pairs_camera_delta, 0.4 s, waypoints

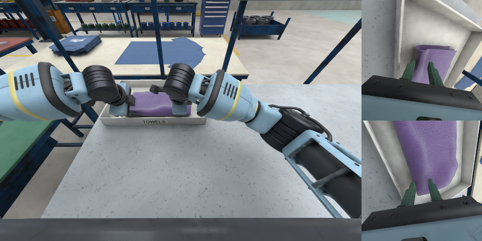R -5 -55 518, -1 22 98, 0 -98 22, 32. L -214 -51 523, -1 22 98, 0 -98 22, 32. Base. Head 0 50. Camera 417, 0 -64 -77

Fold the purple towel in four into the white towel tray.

R: position x=+2 y=-22 z=-52 rotation rx=-16.2 ry=-0.3 rz=-1.0 | L: position x=-1 y=-24 z=-52 rotation rx=-16.3 ry=+0.3 rz=+0.1 | base forward=+0 left=+0 turn_left=+0.0
